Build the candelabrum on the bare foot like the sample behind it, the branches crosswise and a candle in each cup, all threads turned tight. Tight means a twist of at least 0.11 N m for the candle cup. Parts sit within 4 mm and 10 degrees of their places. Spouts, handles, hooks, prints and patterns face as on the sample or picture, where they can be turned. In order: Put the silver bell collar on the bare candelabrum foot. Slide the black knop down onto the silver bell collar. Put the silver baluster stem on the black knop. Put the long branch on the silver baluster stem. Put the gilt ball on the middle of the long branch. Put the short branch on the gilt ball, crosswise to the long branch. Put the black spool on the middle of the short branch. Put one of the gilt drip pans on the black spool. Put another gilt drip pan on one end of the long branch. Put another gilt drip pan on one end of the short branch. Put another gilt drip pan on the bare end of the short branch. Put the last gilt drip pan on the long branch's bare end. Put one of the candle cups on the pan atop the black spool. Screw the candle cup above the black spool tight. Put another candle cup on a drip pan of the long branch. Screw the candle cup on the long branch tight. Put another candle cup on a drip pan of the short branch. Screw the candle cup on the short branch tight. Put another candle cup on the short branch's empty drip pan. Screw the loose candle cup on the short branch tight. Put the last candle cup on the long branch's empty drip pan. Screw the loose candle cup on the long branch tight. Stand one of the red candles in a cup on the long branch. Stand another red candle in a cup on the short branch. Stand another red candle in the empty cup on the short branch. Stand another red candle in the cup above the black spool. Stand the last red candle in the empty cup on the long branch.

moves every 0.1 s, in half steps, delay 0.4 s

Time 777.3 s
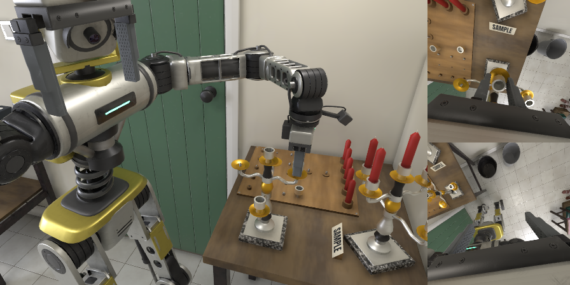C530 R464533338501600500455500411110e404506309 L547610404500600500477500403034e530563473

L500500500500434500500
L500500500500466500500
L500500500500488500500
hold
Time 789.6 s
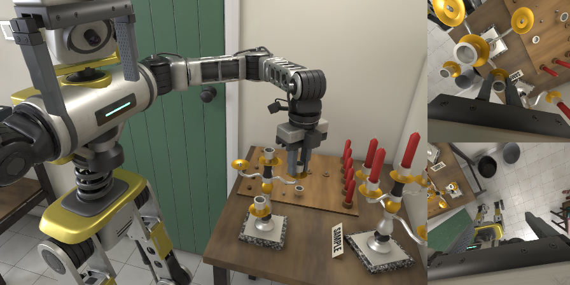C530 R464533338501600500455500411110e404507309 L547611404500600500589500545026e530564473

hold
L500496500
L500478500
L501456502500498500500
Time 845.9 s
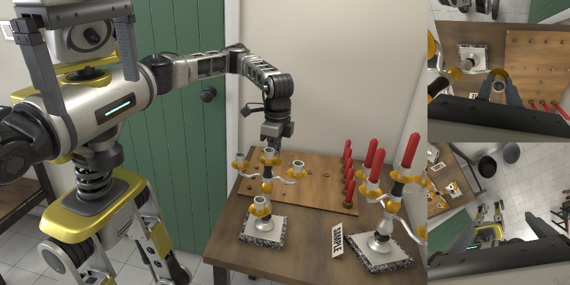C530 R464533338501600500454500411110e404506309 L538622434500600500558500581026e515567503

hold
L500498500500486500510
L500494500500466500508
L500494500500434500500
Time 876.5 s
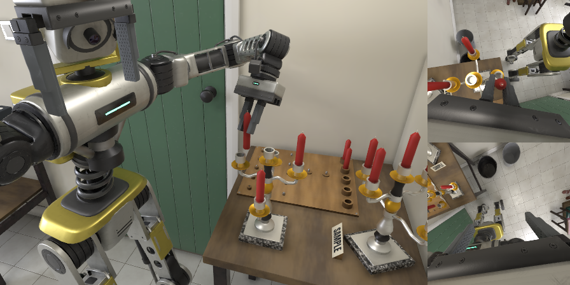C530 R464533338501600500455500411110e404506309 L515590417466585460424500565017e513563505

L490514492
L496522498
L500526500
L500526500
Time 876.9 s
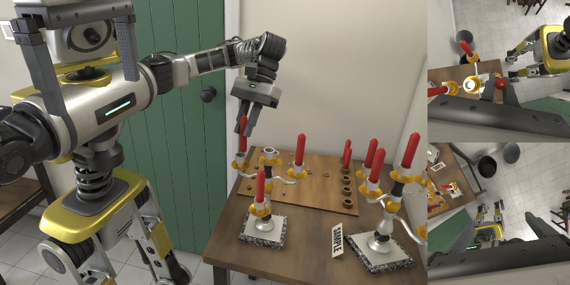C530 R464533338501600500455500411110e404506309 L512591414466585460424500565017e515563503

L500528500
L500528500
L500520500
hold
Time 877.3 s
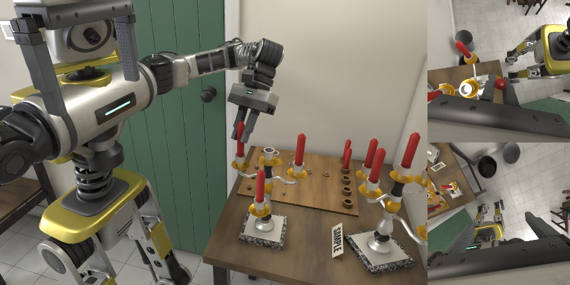C530 R464533338501600500455500411110e404506309 L511594413466585460424500565017e515564504

hold
L502508499
L502502499501500502517
hold
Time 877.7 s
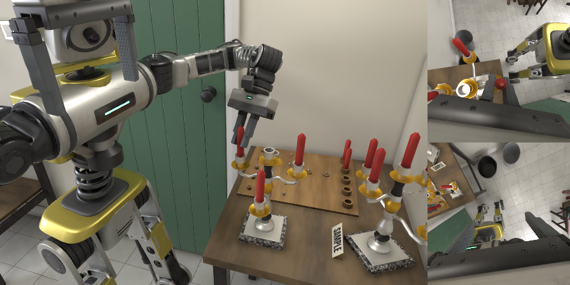C530 R463533338501600500455500411110e404506309 L511597413466585460424501565017e514565504

L499500498
hold
L501496502
L507484507
L513470513
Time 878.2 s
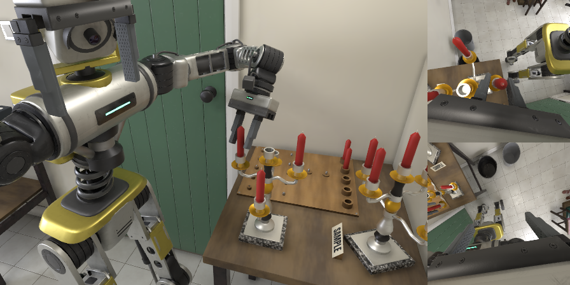C530 R464533338501600500454500411110e404506309 L512597413466585460424500565034e514565504

L515470517
L516478518500498500500
L528496527500488500500
L545514538500476500500
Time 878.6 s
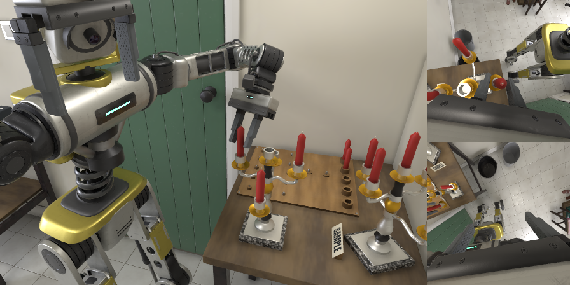C530 R464533338501600500455500411110e404506309 L512596414466585460424500565034e514565504

L565530552500464500500
L582538565500454500500
L592542570500446500500
L597542569502440499500
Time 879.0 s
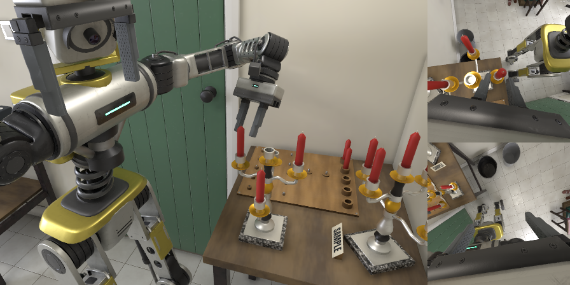C530 R464533338501600500455500411110e404506309 L516591418467585459422500562034e512563507

L599542566502438499500
L603544564502438499500
L604544563500436500500
L604544563500434500500
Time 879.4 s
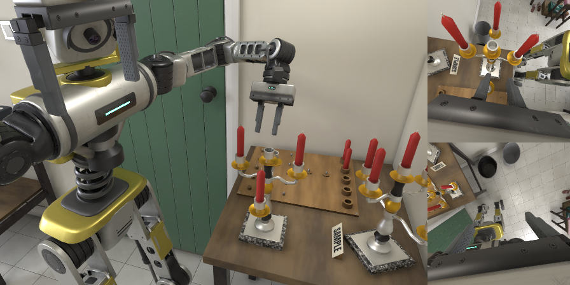C530 R464533338501600500455500411110e404506309 L535600433485585449404499528034e499564518

L608544560501434497500
L608544558501434497500
L609544555500434500500
L610546552500436500500
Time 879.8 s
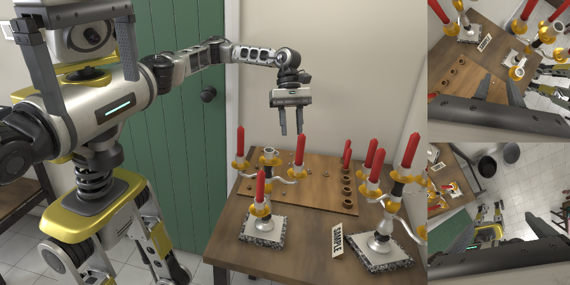C530 R464533338501600500455500411110e404506309 L555608445506585448401499488034e496564520

L610546549502438499500e546512467
L609546548502440499500
L603540545501446497500
L590540539499454498500
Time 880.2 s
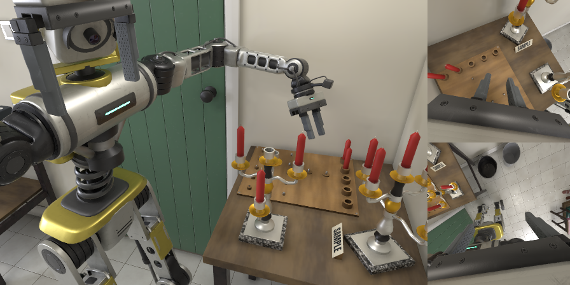C530 R464533338501600500455500411110e404506309 L578617458530585457418499442034e499565518

L569530528500466500500
L548522517500478500500
L530514510502488499500
L518508506502492499500
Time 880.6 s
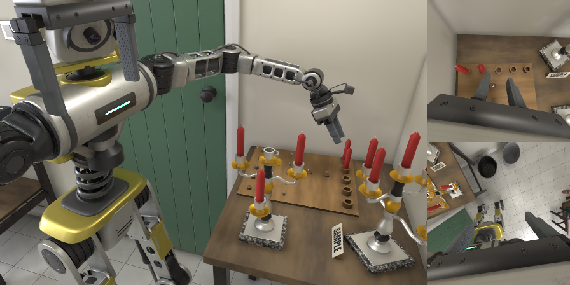C530 R464533338501600500455500411110e404506309 L601627469545585474450500413034e509569509

L509504504
hold
hold
hold
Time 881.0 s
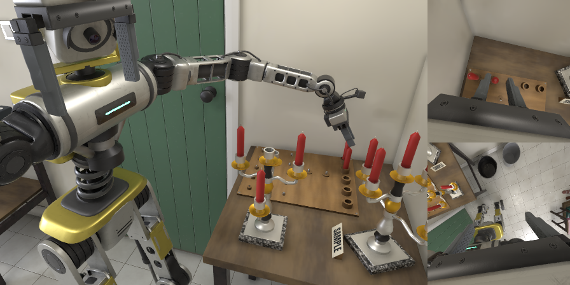C530 R464533338501600500455500411110e404506309 L612633474549585483468500405034e516573500

hold
L502516499
L502534499
L502552499
L500558500
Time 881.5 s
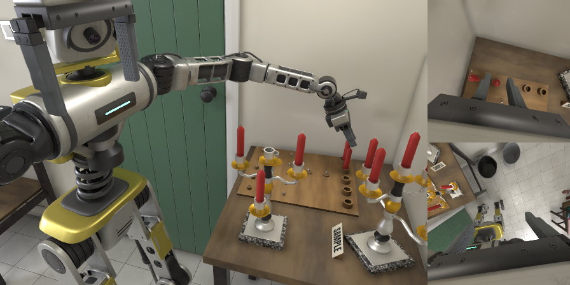C530 R464533338501600500455500411110e404506309 L613633475549585484469500405034e517573500

L500556500
L499548498
L500534500
L500524500
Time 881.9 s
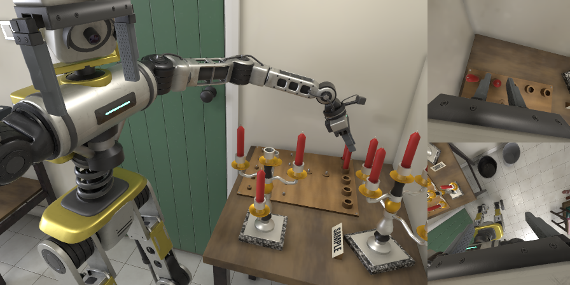C530 R464533338501600500455500411110e404506309 L613639475549585484469500405034e518575498

hold
hold
hold
L500500500500500500478
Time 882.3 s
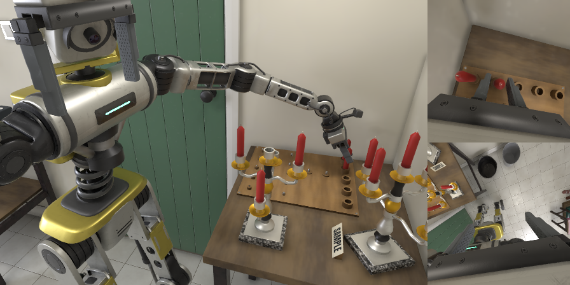C530 R464533338501600500455500411110e404506309 L613650474549585484469500405034e519580495

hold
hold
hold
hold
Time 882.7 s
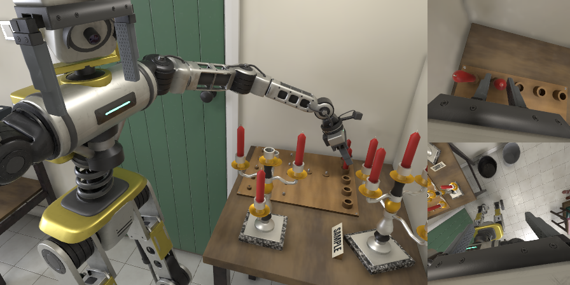C530 R464533338501600500455500411110e404506309 L613651474550585484469500405034e519581494

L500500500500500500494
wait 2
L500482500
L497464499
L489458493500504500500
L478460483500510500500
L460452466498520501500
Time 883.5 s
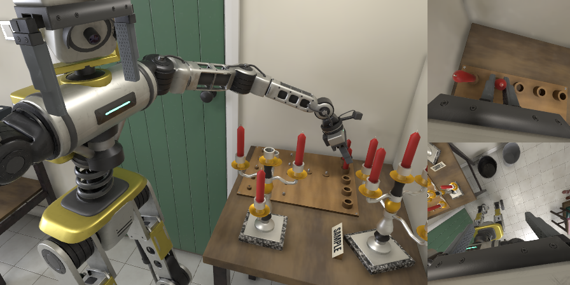C530 R464533338501600500455500411110e404506309 L613651475549585484469500405017e519580495

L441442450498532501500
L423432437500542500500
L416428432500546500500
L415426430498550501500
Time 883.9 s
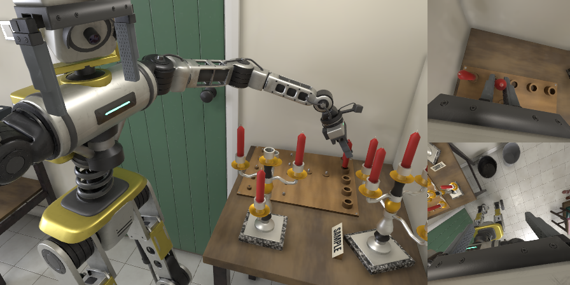C530 R464533338501600500455500411110e404506309 L611643473549585482466500406018e517576499

L413428431498554501500
L413426431498556501500
L410428431498556501500
L410428431500556500500
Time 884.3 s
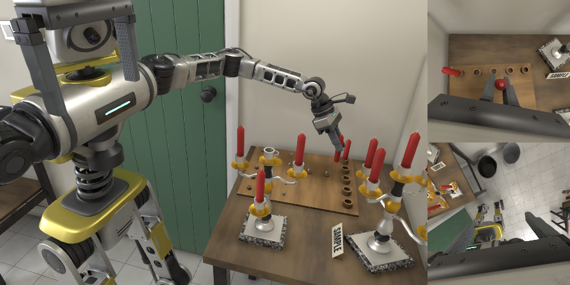C530 R464533338501600500455500411110e404506309 L594628459541585468438501422017e507569511

L410428431500556500500
L410428431499556503500
L409430432499556503500e519488486
Re499498498 L409430432500554500500e523484481
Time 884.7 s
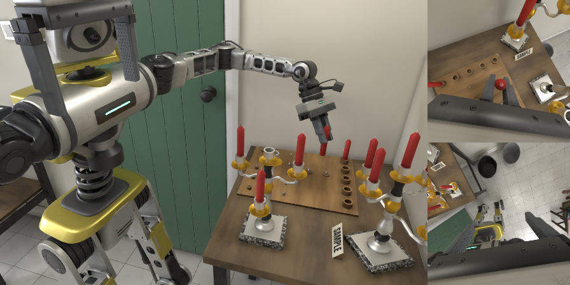C530 R464533338501600500455500411110e404506309 L575612444525585454412500452017e504566514

L409434432500552500500
L411442432498546501500
L420450439498540501500
L437464452499530503500
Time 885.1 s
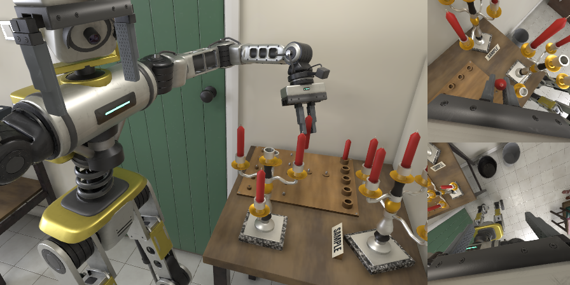C530 R464533338500600500455500411110e404506309 L555597430505585448400500491017e507563512

L455478465501520502500
L472490477500512500500
L482496485498508501500
L491498494
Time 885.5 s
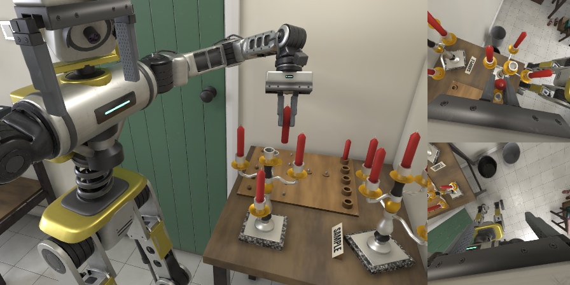C530 R464533338501600500455500411110e404506309 L539586418490585449402501520017e512562507

L498500497
hold
hold
hold
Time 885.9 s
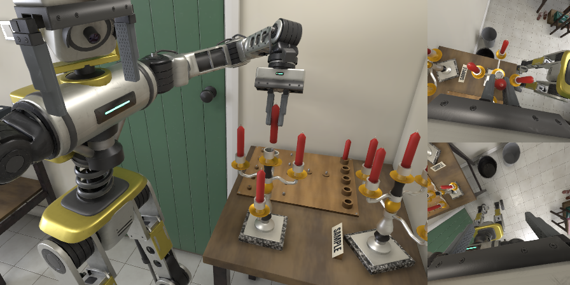C530 R464533338501600500455500411110e404506309 L532583412484585450405500531017e515562503

L495502489
L491504477
L489506474
L489506479e507494489
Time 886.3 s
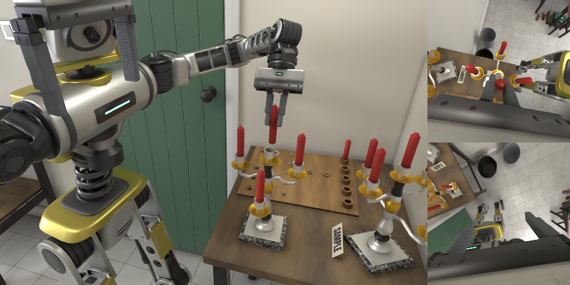C530 R464533338501600500455500411110e404506309 L531583412483585450405500531017e516562502

L493514488
L498520497499500498500
L501526502
L500528500
